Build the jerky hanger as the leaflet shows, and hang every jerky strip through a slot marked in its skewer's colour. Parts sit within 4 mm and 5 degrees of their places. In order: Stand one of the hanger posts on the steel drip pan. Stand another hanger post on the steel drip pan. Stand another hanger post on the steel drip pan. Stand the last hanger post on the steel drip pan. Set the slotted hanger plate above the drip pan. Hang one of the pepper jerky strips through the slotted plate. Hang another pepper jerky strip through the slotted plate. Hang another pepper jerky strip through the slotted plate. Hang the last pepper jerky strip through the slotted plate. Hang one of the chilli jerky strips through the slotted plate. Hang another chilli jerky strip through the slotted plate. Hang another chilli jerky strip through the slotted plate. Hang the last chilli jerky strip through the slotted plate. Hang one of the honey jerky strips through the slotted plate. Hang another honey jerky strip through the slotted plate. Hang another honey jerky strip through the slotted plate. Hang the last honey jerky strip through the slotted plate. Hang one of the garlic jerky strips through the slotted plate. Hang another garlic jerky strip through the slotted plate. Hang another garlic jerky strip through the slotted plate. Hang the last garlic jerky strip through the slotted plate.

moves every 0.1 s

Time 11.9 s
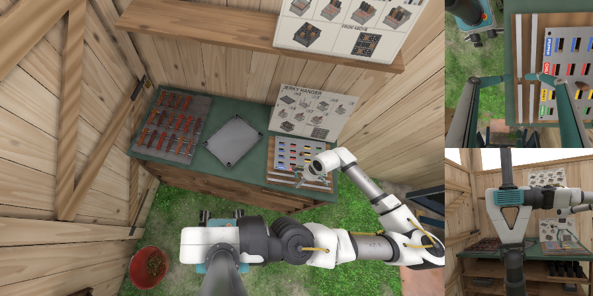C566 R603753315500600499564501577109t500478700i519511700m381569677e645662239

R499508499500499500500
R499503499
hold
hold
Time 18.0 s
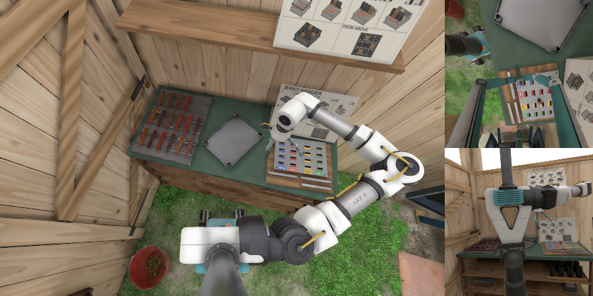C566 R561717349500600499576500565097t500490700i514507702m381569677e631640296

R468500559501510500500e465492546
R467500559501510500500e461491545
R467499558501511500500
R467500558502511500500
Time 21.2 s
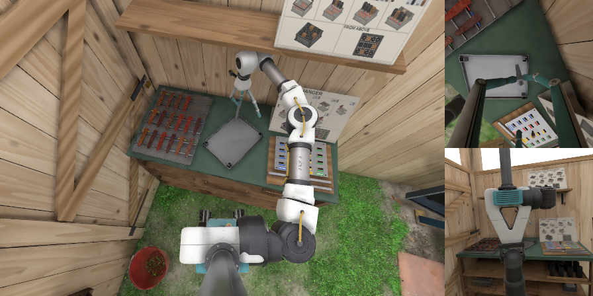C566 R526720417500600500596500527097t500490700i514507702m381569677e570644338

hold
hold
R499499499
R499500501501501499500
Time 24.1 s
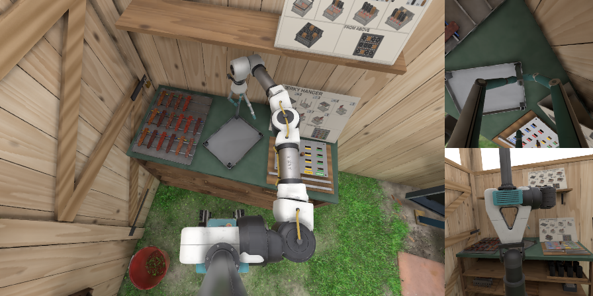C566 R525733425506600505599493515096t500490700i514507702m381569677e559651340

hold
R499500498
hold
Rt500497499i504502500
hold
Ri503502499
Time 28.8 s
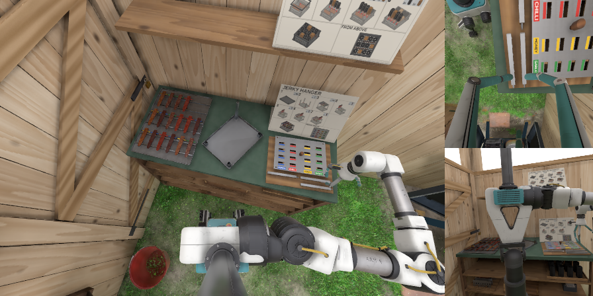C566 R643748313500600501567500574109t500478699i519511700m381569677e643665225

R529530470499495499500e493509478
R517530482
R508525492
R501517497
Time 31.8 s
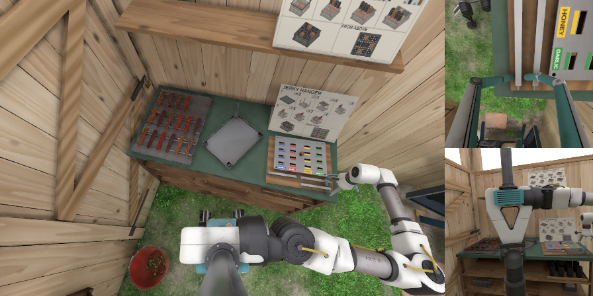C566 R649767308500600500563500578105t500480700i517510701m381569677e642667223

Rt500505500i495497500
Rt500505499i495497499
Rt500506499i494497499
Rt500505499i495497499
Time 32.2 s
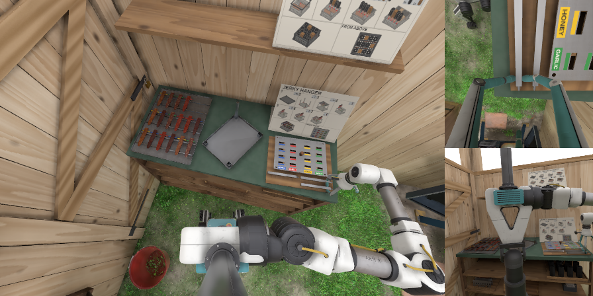C566 R649767308500600500563500578097t500486700i511507701m381569677e642667223

Rt500505500i495496499
Rt500505499i495495498
Rt500506499i494493498
Rt500507498
Ri495492498
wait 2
R499496499
R498491499
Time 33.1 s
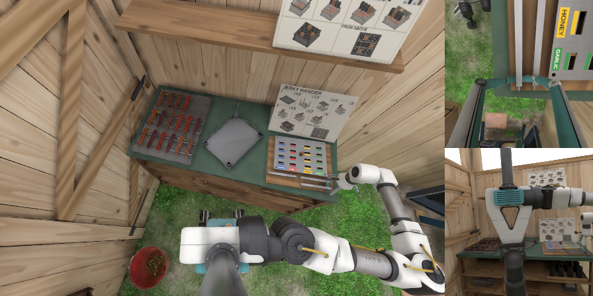C566 R649767308500600500563500577096t500488700i511507701m381569677e642667223

R495482500
R492473500
R489462501
R486455500e498501493
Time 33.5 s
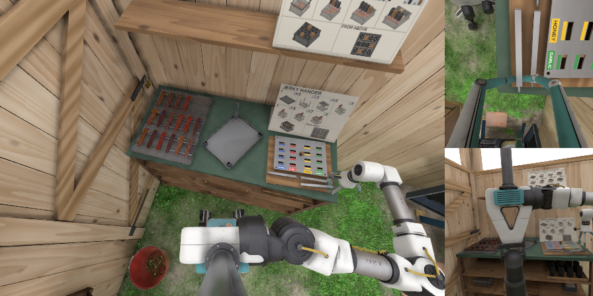C566 R647758308500600500563500577096t500488700i511507701m381569677e641666221

R482449501e499500496
R478447502e499502497
R474447503e501498502
R470448504e502497506
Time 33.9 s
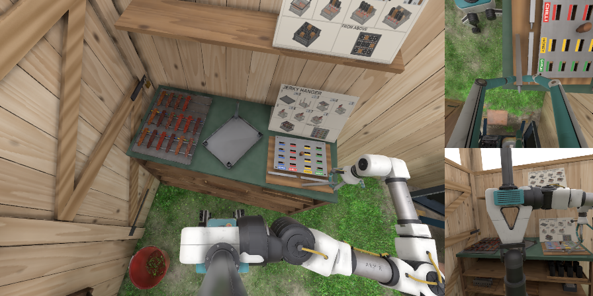C566 R640740309500600501563499578096t500488700i511507701m381569677e641666219

R467450505499501501500e503497510
R464452507e504497514
R461455509
R456460511499501500500
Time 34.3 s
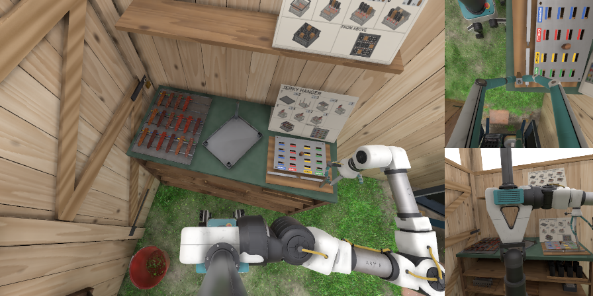C566 R628726312500600500564500577096t500488700i512507701m381569677e642666224

R451466515500503500500
R446473518500504500500
R442482522500505500500
R439489525500506501500
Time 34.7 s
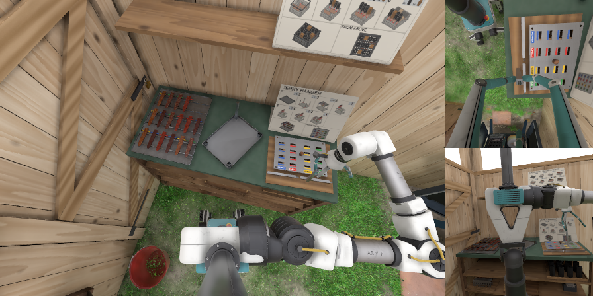C566 R611718318500600500567500574096t500488700i512507701m381569677e645661236

R437494528500507501500
R436497530500507501500
R435499530500507501500
R435500530500507501500
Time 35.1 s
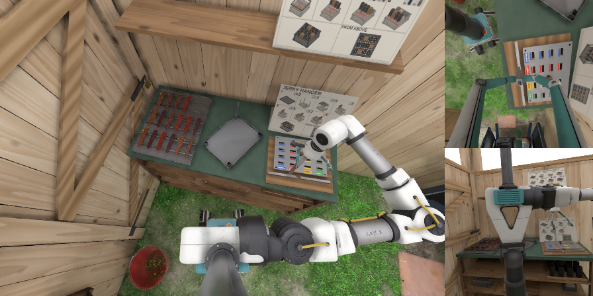C566 R590717328500600499573500568096t500488700i512507701m381569677e645653257

R435500529500507501500
R435499529501508501500e481480564
R435499529501508500500e477481564
R435499529501508500500e472481563
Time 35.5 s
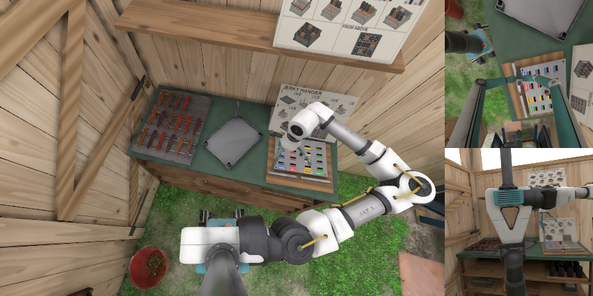C566 R569717338500600500579500561096t500488700i512507701m381569677e639645281

R435499529500507500500e467485563
R435500529501507501500e463486559
R435499529501507501500
R436499529501507501500
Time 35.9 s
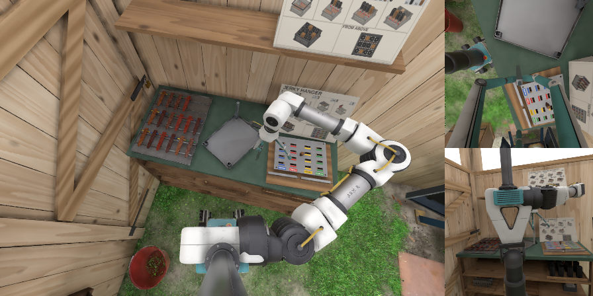C566 R547717348500600499584500554096t500488700i512507701m381569677e626640302

R436499529501507501500
R436500529501507501500
R436500529501508500500
R436499529501508500500e446496540
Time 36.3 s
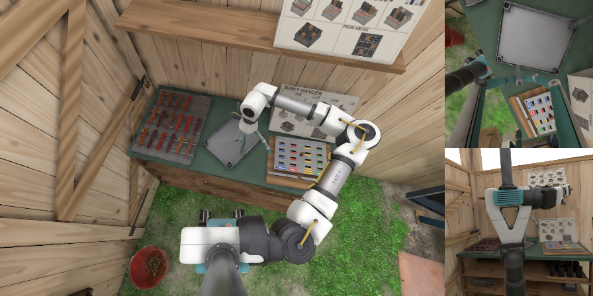C566 R527717358500600500589500546096t500488700i512507701m381569677e609638320

R436500528500508500500e444495536
R438500528501508501500
R440501527501508501500
R443501526501508501500
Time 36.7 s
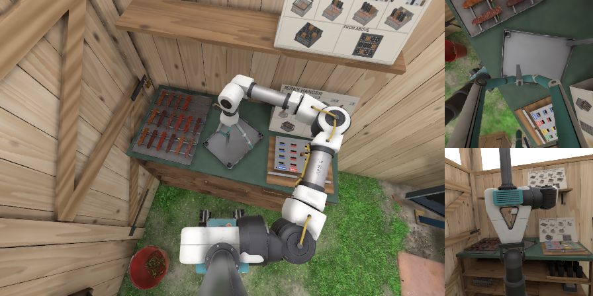C566 R509718366500600499592500539096t500488700i512507701m381569677e589637331

R446502524501508501500
R451502521501508500500
R459502518501507500500
R467501514501506500500
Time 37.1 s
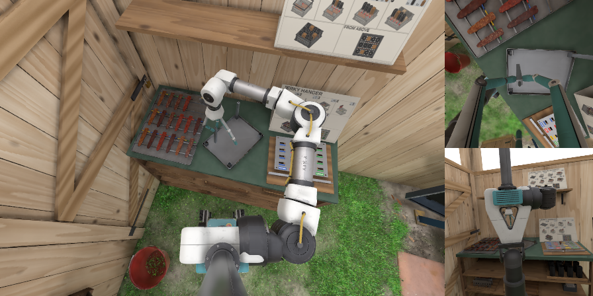C566 R492719374500600499595500530096t500488700i512507701m381569677e573638337

R477501509
R486500505
R493500502501501501500
hold
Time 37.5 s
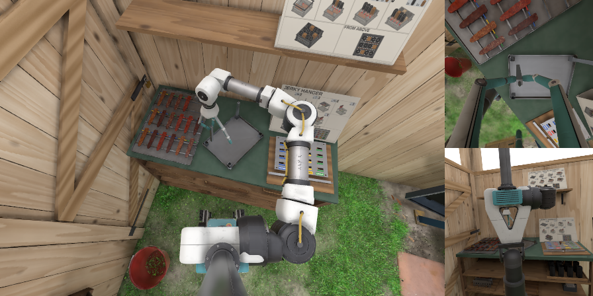C566 R487720377500600500596500527096t500488700i512507701m381569677e567639338

R498499499
hold
hold
hold
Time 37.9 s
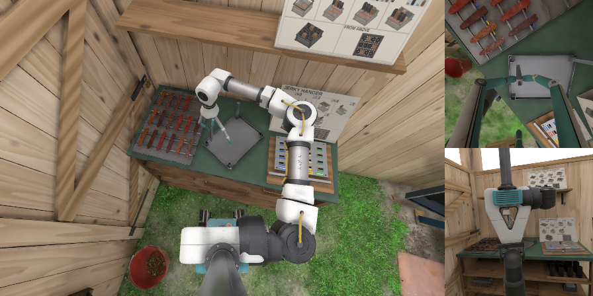C566 R486720377499600500596501527096t500488700i512507701m381569677e567639339

hold
R499499498
hold
hold
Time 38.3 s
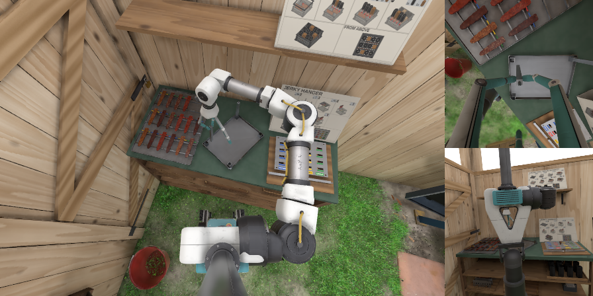C566 R486720377499600500596501527096t500488700i512507701m381569677e567639338

hold
hold
hold
hold
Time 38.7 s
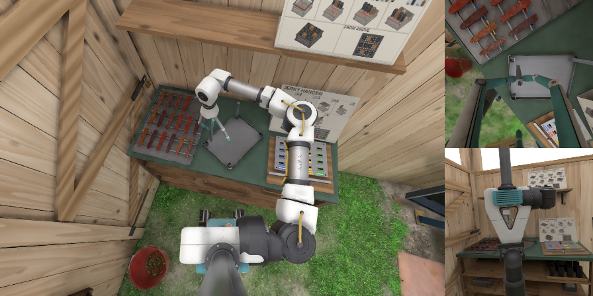C566 R486720377499600500596501527096t500488700i512507701m381569677e567639338

hold
hold
hold
R498499498
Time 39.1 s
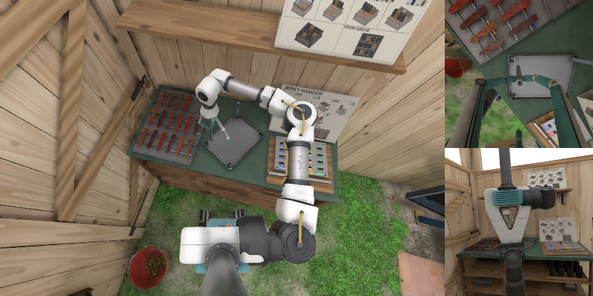C566 R486720377499600500596501527096t500488700i512507701m381569677e567639338

R496500498500500499500
R493501498501501499500
R490502498
R487502498501501499500
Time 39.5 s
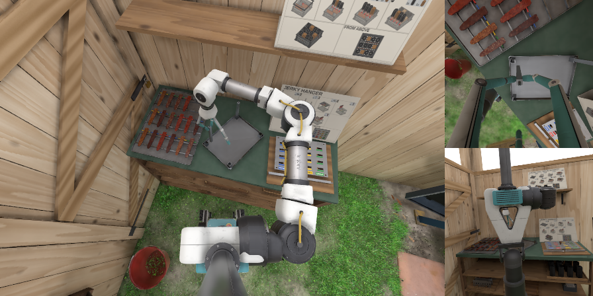C566 R485720377500600501597500526096t500488700i512507701m381569677e565639339

R485502497501501499500
R484502497501501499500
R483502497501501499500
R484502498501501499500
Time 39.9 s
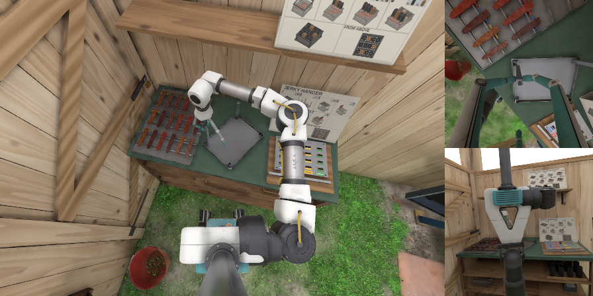C566 R479722376501600502597498525096t500488700i512507701m381569677e560640339

R486503498
R489503498501500499500
R493503498
R496504498
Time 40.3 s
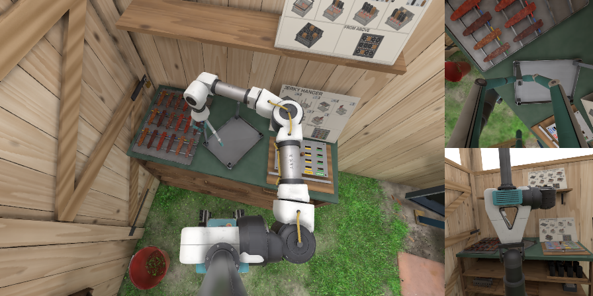C566 R476723376502600502597497525096t500488700i512507701m381569677e556640340

R498506497501500500500
R499508498
R499508498
hold
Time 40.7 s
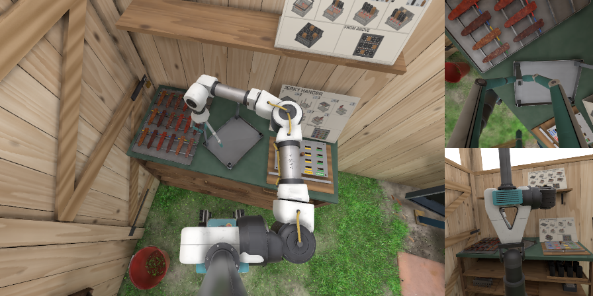C566 R476726376502600503597497524096t500488700i512507701m381569677e556641340

hold
hold
hold
R499506499
R500513498
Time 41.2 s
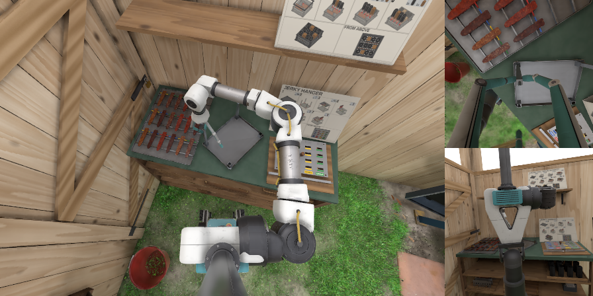C566 R476727376502600503597497524096t500488700i512507701m381569677e556642340

R500519498
R500518498
R500512499
hold
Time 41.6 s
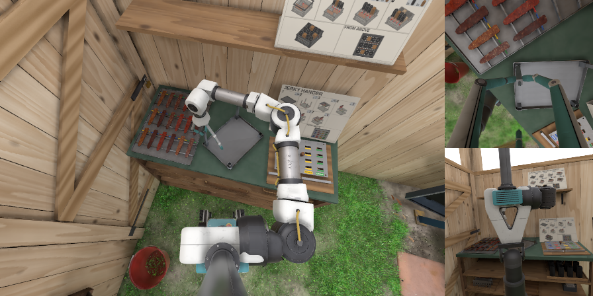C566 R477733375502600503597497525096t500488700i512507701m381569677e556645340

hold
hold
Rt500497499i503502500
Ri503502499
Ri503502499
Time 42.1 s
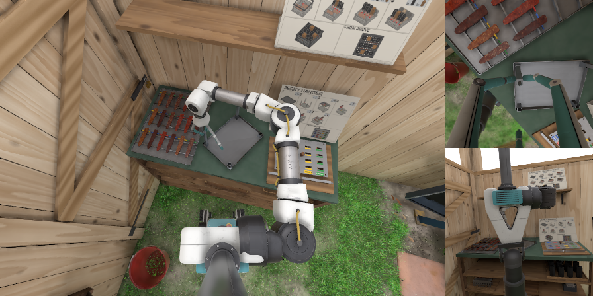C566 R477733376502600503597497525099t500486699i514508701m381569677e557645341

Rt500496500i504502500
Rt500495500i504502500
Rt500495500
Rt500496500i502501499
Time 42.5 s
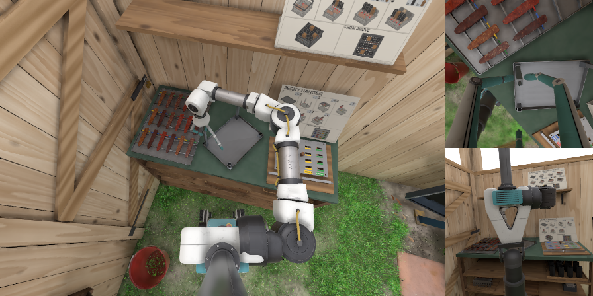C566 R477733376502600503597497524106t500480699i518511701m381569677e557645341

hold
hold
hold
R499490499
R500480498
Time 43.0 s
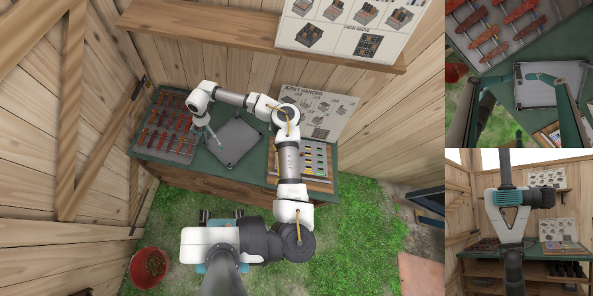C566 R477732376502600503597497524109t500478699i519511700m381569677e557645340

R505468496e508481497
R514464492500498500500
R531471486500496500500
R547483479499494500500
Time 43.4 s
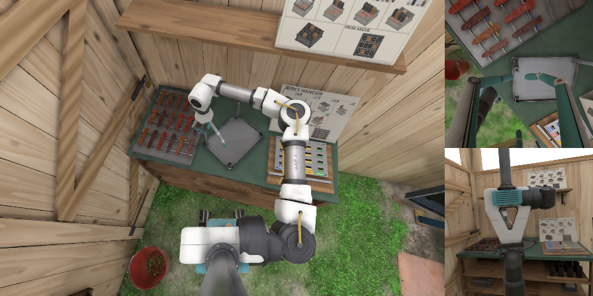C566 R483722373502600503596497527109t500478699i519511700m381569677e563638339

R559493475499492500500
R562497474499492500500
R562498473499491500500
R561499473499492499500
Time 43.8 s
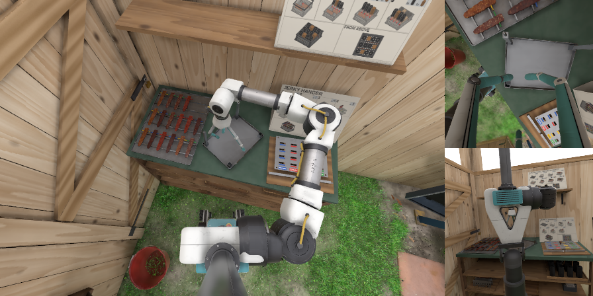C566 R504721365501600503593498536109t500478699i519511700m381569677e583637334

R562499473499491499500e559500472
R562500473499492499500e558500468
R562500473499491499500
R561501473499492500500
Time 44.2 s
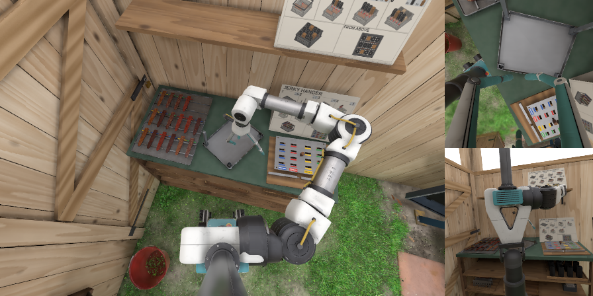C566 R525721356501600503589498546109t500478699i519511700m381569677e603637324

R561503473499491500500
R561507473499492500500
R561511474499491499500
R560514474498492499500e546514448
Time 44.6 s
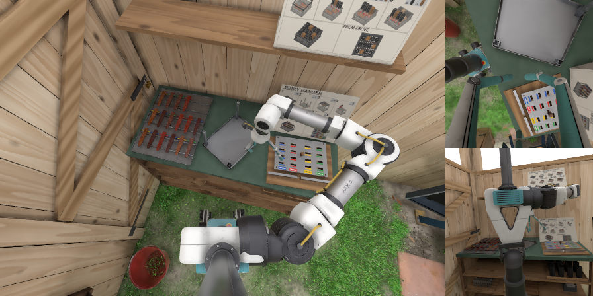C566 R545724348500600502584499554109t500478699i519511700m381569677e622641308

R559518475499491499500e541513446
R558521475499492499500e540516442
R557523475499491499500e535520442
R557524475499492499500e531520440
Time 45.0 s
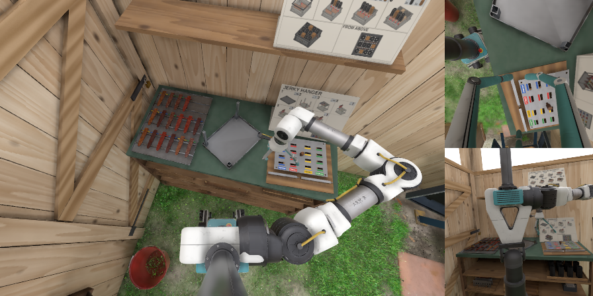C566 R565731340500600501578499563109t500478699i519511700m381569677e635646290

R557525475499492499500
R556525475499492500500
R556525475499491500500
R557525475499491500500
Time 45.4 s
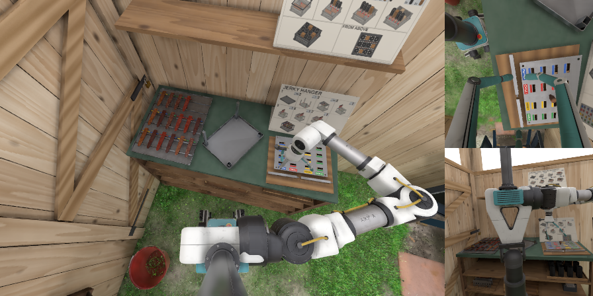C566 R584740332500600500571500570109t500478699i519511700m381569677e643652270

R556526476500492499500
R553527477500492499500
R543531480500494499500
R531534486500495499500
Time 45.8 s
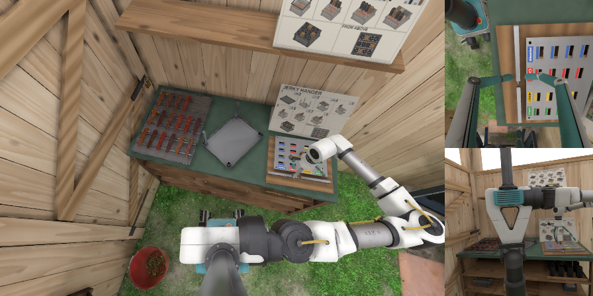C566 R601750326500600500565500576109t500478699i519511700m381569677e645657253

R518532492
R508525496
R502515498
R499508499
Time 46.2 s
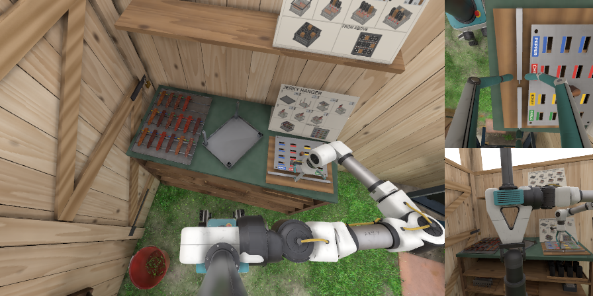C566 R605758324500600500564500577109t500478699i519511700m381569677e646658251

hold
hold
hold
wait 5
Rt500498500i496497500
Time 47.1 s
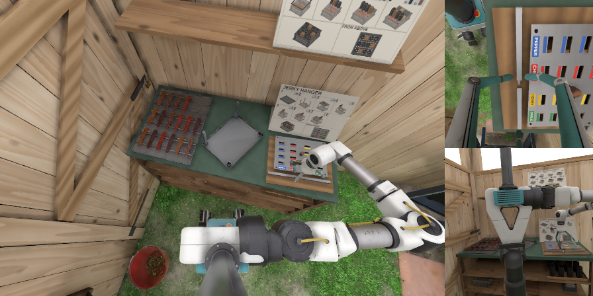C566 R605759324500600500564500577109t500478699i519511700m381569677e646658251

hold
Rt500498500i495497500
hold
hold
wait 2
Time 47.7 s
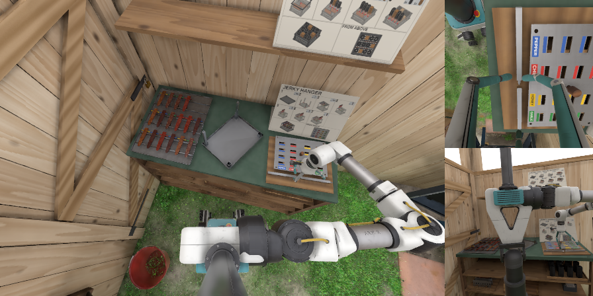C566 R605759324500600500564500577106t500476699i514508700m381569677e646658251

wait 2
R500505501
R500511503500500501500
R500515503
R500516501
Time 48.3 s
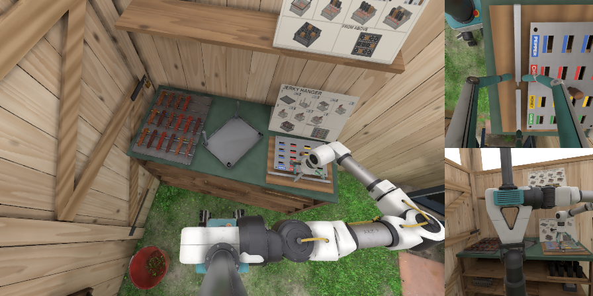C566 R605762325500600500564500577106t500476699i514508700m381569677e646658253

R499514499500500500500
R499511497
R498507497
hold
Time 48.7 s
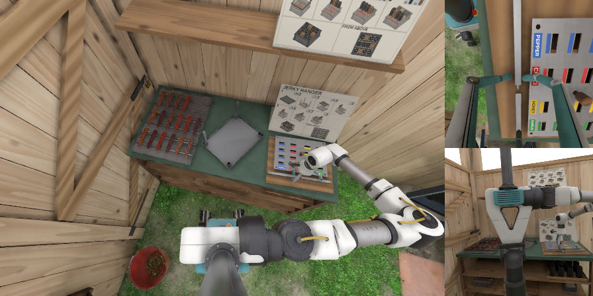C566 R605767325500600500564500577105t500476699i513507700m381569677e645658254

hold
Ri501501500
R499499499i501502500
hold
Ri502503500
R499499499
Rt500502501i497499501
hold
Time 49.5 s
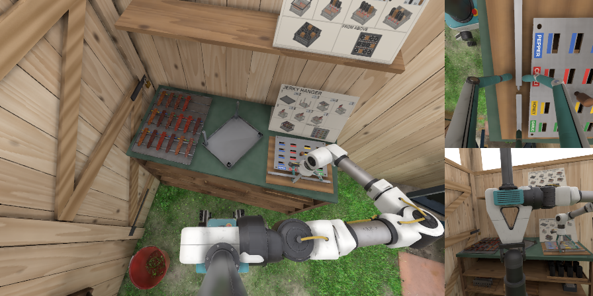C566 R605767325500600500564500577105t500476700i513508699m381569677e645658254

Rt500503501i497498501
Rt500504500i496497500
Rt500505500
Rt500505500
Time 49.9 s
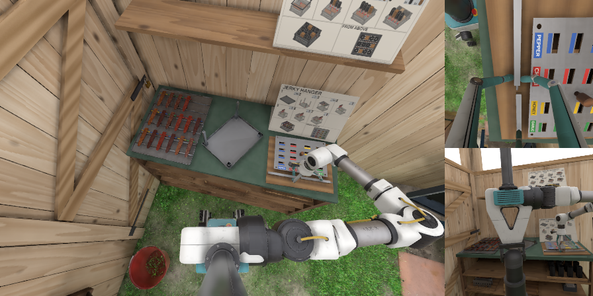C566 R605767325500600500564500577098t500481701i509505700m381569677e645658254

Rt500505500i498499499
Rt500506499i498498498
Rt500507498i498497498
Rt500508498i497495498
Rt500508498i496493498
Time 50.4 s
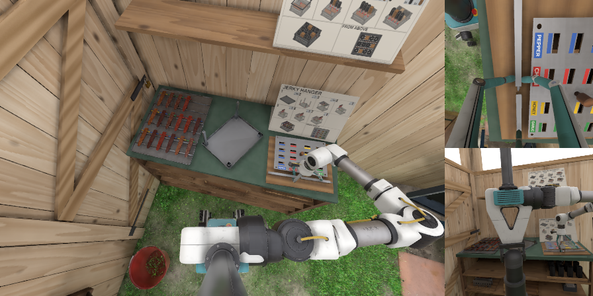C566 R605767325500600500564500577096t500486700i509507700m381569677e645658254

Rt500508498i496491498
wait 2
R498496499
R497492499
R495483500
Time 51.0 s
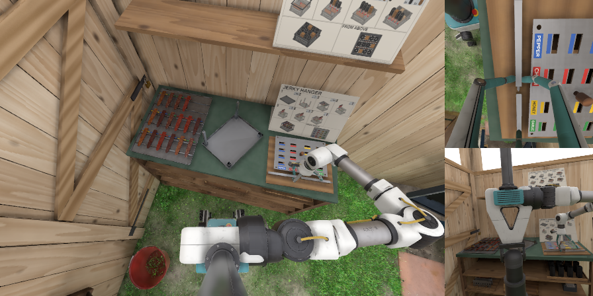C566 R604766325500600500564500577096t500486700i509507700m381569677e645658254

R494475500
R491464500
R488457500
R483451501
